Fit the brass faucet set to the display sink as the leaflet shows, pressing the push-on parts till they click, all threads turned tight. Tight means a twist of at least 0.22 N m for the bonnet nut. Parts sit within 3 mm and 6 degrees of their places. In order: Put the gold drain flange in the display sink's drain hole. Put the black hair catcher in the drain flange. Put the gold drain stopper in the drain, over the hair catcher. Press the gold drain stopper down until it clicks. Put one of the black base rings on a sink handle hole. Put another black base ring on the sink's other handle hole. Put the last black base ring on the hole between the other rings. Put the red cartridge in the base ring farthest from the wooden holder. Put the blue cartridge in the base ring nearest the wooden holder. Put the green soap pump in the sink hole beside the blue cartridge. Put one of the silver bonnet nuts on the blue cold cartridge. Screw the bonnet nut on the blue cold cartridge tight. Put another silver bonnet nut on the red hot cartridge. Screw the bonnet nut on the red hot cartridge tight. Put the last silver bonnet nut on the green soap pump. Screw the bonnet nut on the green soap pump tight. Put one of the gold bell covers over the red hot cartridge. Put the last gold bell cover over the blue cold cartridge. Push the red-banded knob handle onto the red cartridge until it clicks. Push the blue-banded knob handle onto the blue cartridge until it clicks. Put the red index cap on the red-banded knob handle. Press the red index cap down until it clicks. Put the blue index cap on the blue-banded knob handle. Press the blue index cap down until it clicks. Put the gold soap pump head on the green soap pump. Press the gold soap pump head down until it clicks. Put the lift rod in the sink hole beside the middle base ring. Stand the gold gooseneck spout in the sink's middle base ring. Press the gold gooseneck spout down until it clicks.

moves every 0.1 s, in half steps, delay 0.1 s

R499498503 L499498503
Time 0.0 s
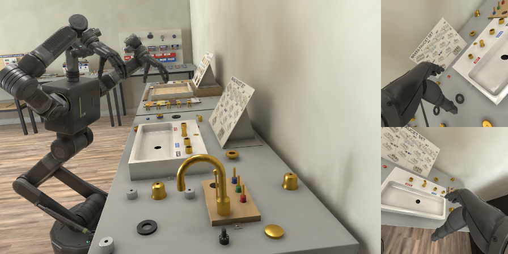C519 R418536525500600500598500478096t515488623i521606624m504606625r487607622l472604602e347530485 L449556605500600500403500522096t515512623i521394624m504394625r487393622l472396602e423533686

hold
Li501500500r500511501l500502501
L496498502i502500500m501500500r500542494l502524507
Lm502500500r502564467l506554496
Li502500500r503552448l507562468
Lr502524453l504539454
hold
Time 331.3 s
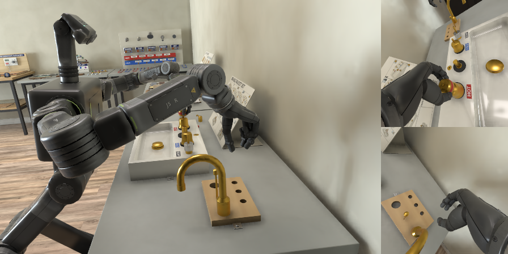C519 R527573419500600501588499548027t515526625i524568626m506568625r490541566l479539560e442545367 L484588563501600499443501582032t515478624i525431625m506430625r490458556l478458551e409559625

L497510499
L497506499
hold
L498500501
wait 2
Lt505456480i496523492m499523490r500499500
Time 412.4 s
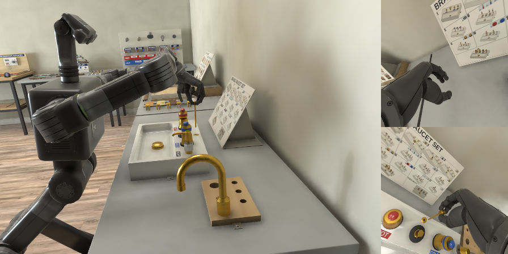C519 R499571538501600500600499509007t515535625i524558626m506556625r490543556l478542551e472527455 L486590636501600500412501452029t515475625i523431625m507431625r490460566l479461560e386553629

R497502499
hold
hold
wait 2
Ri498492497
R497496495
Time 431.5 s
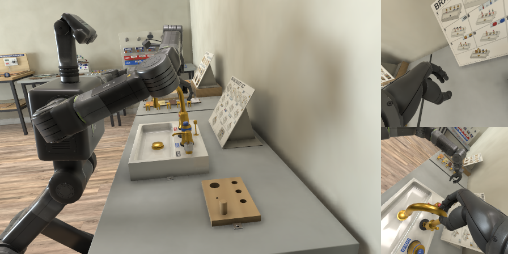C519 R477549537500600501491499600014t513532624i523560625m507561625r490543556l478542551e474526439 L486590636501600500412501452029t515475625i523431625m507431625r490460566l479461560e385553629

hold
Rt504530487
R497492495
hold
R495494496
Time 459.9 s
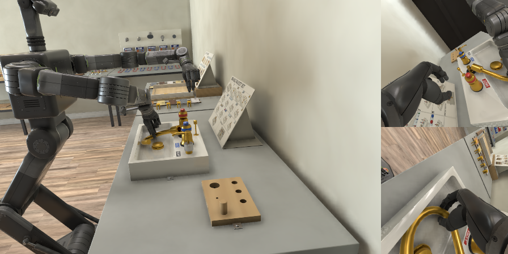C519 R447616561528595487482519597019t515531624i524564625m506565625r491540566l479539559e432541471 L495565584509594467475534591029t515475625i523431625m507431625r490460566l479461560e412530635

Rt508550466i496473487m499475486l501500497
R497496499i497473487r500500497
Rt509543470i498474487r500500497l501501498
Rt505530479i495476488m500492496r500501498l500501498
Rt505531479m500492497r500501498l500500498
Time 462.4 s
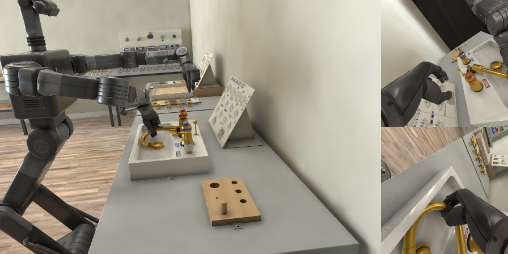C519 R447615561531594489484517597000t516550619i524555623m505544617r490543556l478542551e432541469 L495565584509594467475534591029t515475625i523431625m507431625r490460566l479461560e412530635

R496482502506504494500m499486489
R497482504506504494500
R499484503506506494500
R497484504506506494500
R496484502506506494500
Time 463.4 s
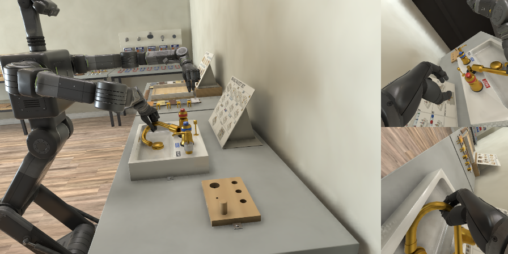C519 R447608563539592496495506600000t516550619i524554623m505544617r490543556l478542551e431544465 L495565584509594467475534591029t515475625i523431625m507431625r490460566l479461560e412530635

R496484500507506496500
R496484500507506496500
R497484499505506497500
R496484497502506499500t505532479m499486489
R495482496500504500500e503488501
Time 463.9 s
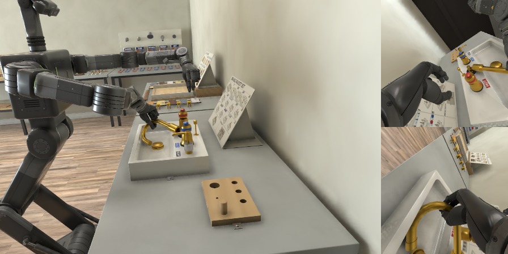C519 R447605564541591500500500600000t516550619i524554623m505544617r490543556l478542551e429546463 L495565584509594467475534591029t515475625i523431625m507431625r490460566l479461560e412530635

R495482496499504503500e503486501
R495484496500504504500m499486489e503486501
R495484496500502504500t505532478i493473484
R494484494500502504500m499486489
R494484494499504503500
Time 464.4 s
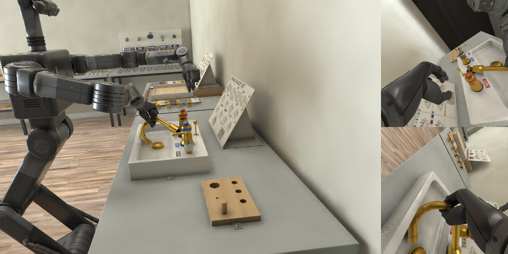C519 R447602563539592499503500600000t516551619i524553623m505543616r490543556l478542551e430543462 L495565584509594467475534591029t515475625i523431625m507431625r490460566l479461560e412530635

R494484494500506500500
R495484496500506500500t506532478
R495484496500506500500
R497482495499506498500
R496484493499508498500
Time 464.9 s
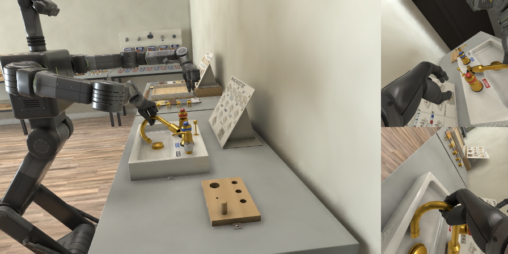C519 R446600562538593497508500600000t516551619i524553623m505542616r490543556l478542551e430542461 L495565584509594467475534591029t515475625i523431625m507431625r490460566l479461560e412530635

R496484493500508500500
R496484493500508500500
R496484493500510500500
R496484493500512500500i493474484
R496486493498514501500m499487489
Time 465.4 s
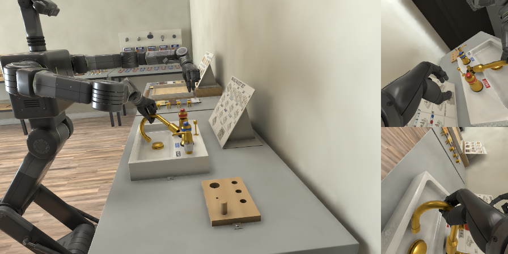C519 R446597560538592495515499599000t515551619i524552623m505541615r490543556l478542551e430542461 L495565584509594467475534591029t515475625i523431625m507431625r490460566l479461560e412530635

R498486492498514501500
R499486494500514500500
R497488495501510502500
hold
hold
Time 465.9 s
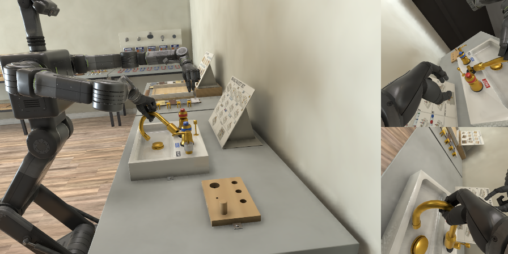C519 R446594559537592490526500597000t515551619i524551623m505541615r490543556l478542551e430542462 L495565584509594467475534591029t515475625i523431625m507431625r490460566l479461560e412530635

hold
Ri493474484
Rt507532478
hold
Rt507532477
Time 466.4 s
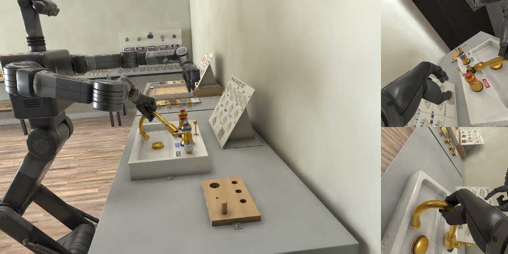C519 R446594559537592490526500597000t515551619i524551623m505541615r490543556l478542551e430542462 L495565584509594467475534591029t515475625i523431625m507431625r490460566l479461560e412530635

Rm499487489
Ri493473483
hold
R499498498
R499500498t507533477
Rm499487490
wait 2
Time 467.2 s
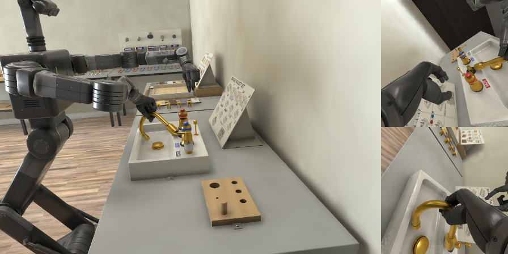C519 R446595559537592490526500597000t515551620i524552623m505541615r490543556l478542551e430542462 L495565584509594467475534591029t515475625i523431625m507431625r490460566l479461560e412530635

Ri493472482m499486489
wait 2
R498492496501500502500t508533476
R501488497505502504500
R503484496508502507500
R503484496509504509500
R504484495507504508500
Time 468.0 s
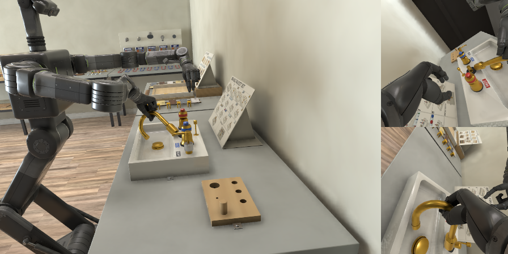C519 R446593559534594493527497596000t515551620i523551623m505541615r490543556l478542551e430542460 L495565584509594467475534591029t515475625i523431625m507431625r490460566l479461560e412530635

R504486495507502508500
R504486495508502507500
R504486495508502507500
R504484495508502507500
R506484494508502507500
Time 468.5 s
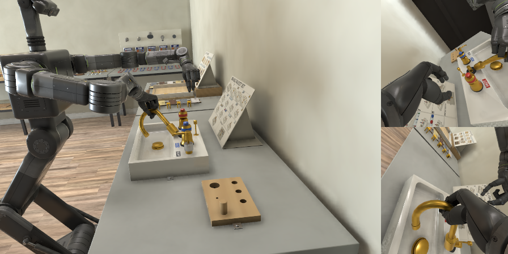C519 R448590558529596499530493595000t515551620i523551623m505541615r490543556l478542551e429542457 L495565584509594467475534591029t515475625i523431625m507431625r490460566l479461560e412530635

R504486495509504509500
R504488495507504510500
R504486495507502508500
R506486494508502507500
R506486494508502507500
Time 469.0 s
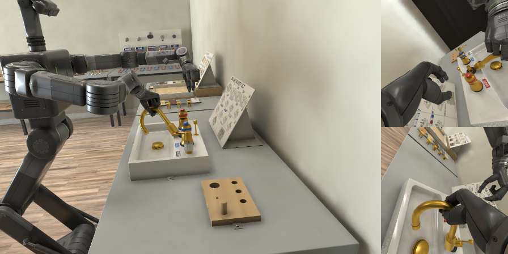C519 R449587558523597505532488594000t515551620i523551623m505541615r490543556l478542551e428542454 L495565584509594467475534591029t515475625i523431625m507431625r490460566l479461560e412530635

R505488493508502507500
R505486493508502507500
R505488493507502508500e496494489
R504486495508502507500e497492490
R506488494508502507500
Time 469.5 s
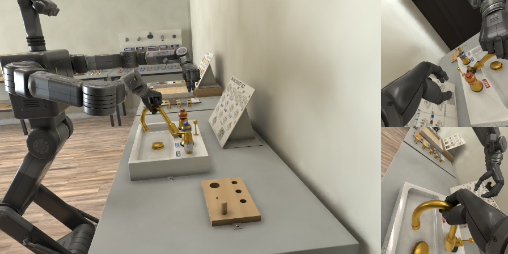C519 R451585557517598511535484592000t515551620i523551623m505541615r490543556l478542551e426541451 L495565583509594467475534591029t515475625i523431625m507431625r490460566l479461560e412530635

R506488494509502509500
R505488493507504510500i492472481
R505488493507504508500
R507488492508502507500
R507488492508502507500t508534476i492473482
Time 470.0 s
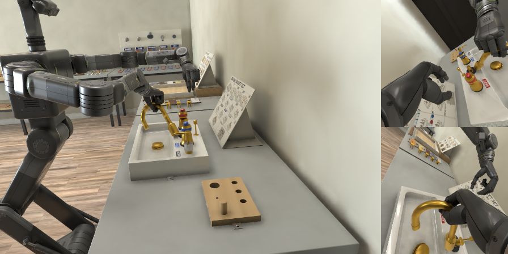C519 R452582556512598517538480590000t515551620i524551623m505541615r490543556l478542551e425541448 L495565584509594467475534591029t515475625i523431625m507431625r490460566l479461560e412530635

R506492494506502506500
hold
R499498498501500502500
Rm499487490
hold
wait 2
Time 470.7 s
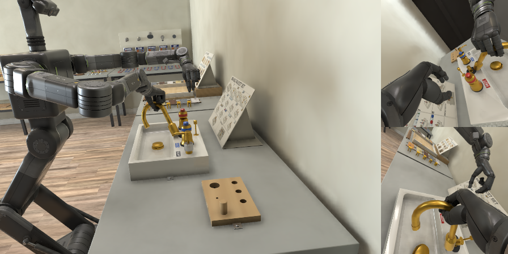C519 R453582555509598520540478589000t515551620i524551623m505541616r490543556l478542551e425541447 L495565583509594467475534591029t515475625i523431625m507431625r490460566l479461560e412530635

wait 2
R505492493506502506500
R511484487513504511500
R514480483515506515500t509534475
R515478485515504515500
R516474484516504512500
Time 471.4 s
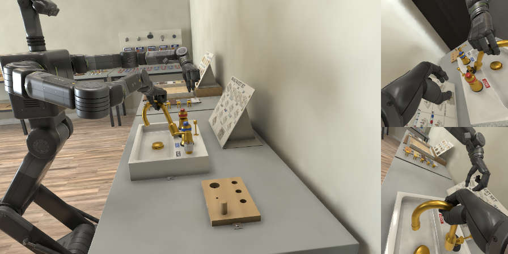C519 R455579554504596526543475587000t515551620i524551623m505541616r490543556l478542551e423541444 L495565584509594467475534591029t515475625i523431625m507431625r490460566l479461560e412530635

R515470485516504512500t509534476
R513466486516504512500
R513464486516504512500
R515464485514506513500
R515464482513506511500
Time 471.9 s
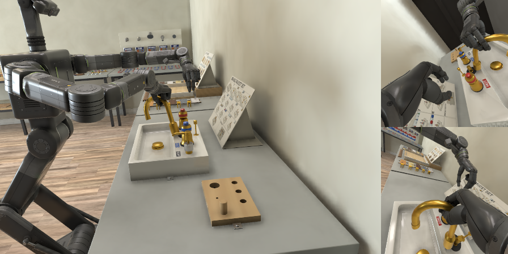C519 R459573550494592539549468581000t515551620i524551623m505541616r490543556l478542551e420542439 L495565583509594467475534591029t515475625i523431625m507431625r490460566l479461560e412530635

R515464482513504511500
R514466483515504510500
R514468483516504512500t509534475
R515472481514504513500
R516472480514504513500
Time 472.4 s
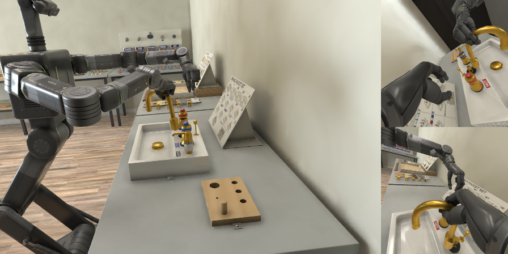C519 R463565547487585551556464574000t515551620i524551623m505541616r490543556l478542551e418544436 L495565583509594467475534591029t515475625i523431625m507431625r490460566l479461560e412530635

R515474481513504511500
R515480482513504511500e494508494
R514482483513504511500e495508496
R512480489509504509500e497506499
R509478495e502500504
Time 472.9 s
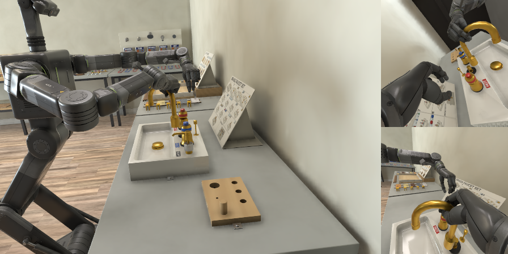C519 R468560542480576562563462567000t515551620i524550623m505541616r490543556l478542551e416546435 L495565583509594467475534591029t515475625i523431625m507431625r490460566l479461560e412530635

R514480501500500500500e511492512
R519484501e513494516
R522490502e511498517
R522492502e512500518
R521496500e512500518
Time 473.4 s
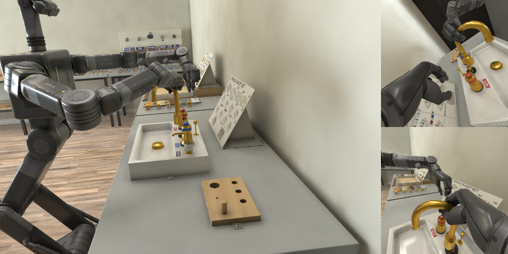C519 R473557542479575563564462567000t515551620i524550623m505541616r490543556l478542551e418546437 L495565583509594467475534591029t515475625i523431625m507431625r490460566l479461560e412530635

R517498502e509504516
R512498500e507502512
R507500501e505502509
Re503500505
R500496500
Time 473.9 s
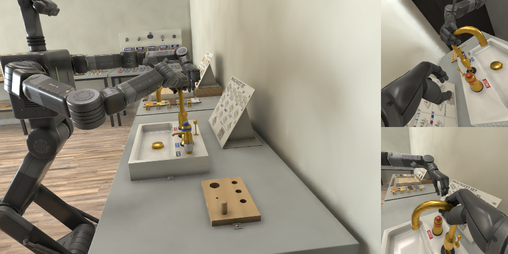C519 R477558542479575563564462566000t515551620i524550623m505541616r490543556l478542551e420546440 L495565583509594467475534591029t515475625i523431625m507431625r490460566l479461560e412530635

hold
hold
Rt510534475
hold
hold
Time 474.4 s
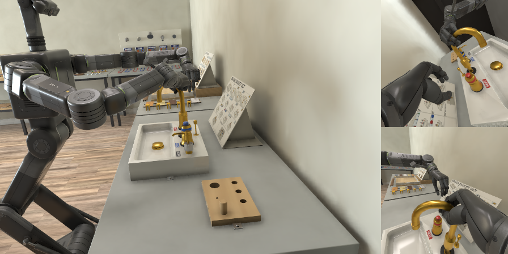C519 R478558543479575563564462567000t515551620i524550623m505541616r490543556l478542551e420546440 L495565583509594467475534591029t515475625i523431625m507431625r490460566l479461560e412530635

hold
hold
R496492500
Rm499488490
hold
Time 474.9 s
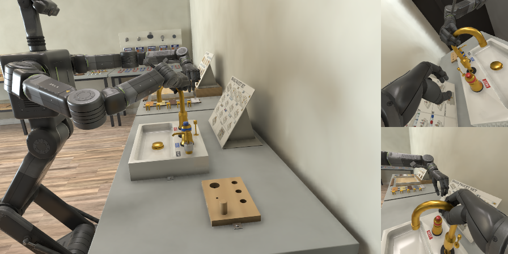C519 R477558543479575563564462567000t515551620i524550623m505541616r490543556l478542551e420546440 L495565583509594467475534591029t515475625i523431625m507431625r490460566l479461560e412530635

Ri492473482
hold
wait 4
R496494497500492500500m499488491
R497494495500484500500
R496496493500476500500
